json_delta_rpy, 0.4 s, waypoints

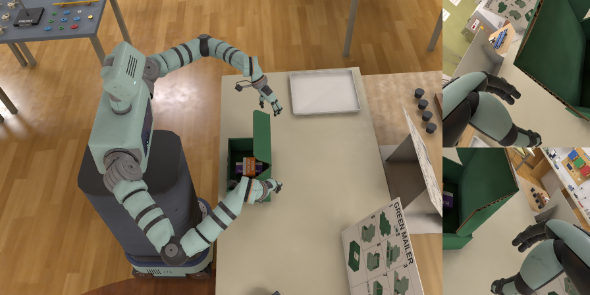R 541 -223 207, 0 2 -100, 73 69 1, 55, tips 13 5 104, 18 73 106, 3 73 105. L 553 169 209, 0 0 -100, -79 61 1, 55, tips 13 -5 105, 18 -73 105, 4 -73 106. Base. Camera 549 -963 1519, -11 58 -80, 99 4 -11

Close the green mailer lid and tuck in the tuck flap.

{"right": {"position": {"x": 0.9, "y": 85.2, "z": 3.3}, "rotation": {"roll": -1.5, "pitch": 0.2, "yaw": -7.1}, "thumb": {"thumb_x": 0.1, "thumb_y": 0.3, "thumb_z": 0.0}, "index": {"index_x": 0.0, "index_y": -0.2, "index_z": -0.1}, "middle": {"middle_x": 0.0, "middle_y": 0.4, "middle_z": 0.0}}, "left": {"position": {"x": -10.6, "y": -44.0, "z": 1.4}, "rotation": {"roll": -0.1, "pitch": -0.2, "yaw": 2.0}, "thumb": {"thumb_x": 0.1, "thumb_y": -0.1, "thumb_z": 0.0}, "index": {"index_x": 0.0, "index_y": 0.4, "index_z": 0.0}, "middle": {"middle_x": 0.0, "middle_y": -0.2, "middle_z": 0.0}}, "base": {"forward": 0.0, "left": -0.1, "turn_left": 0.0}}
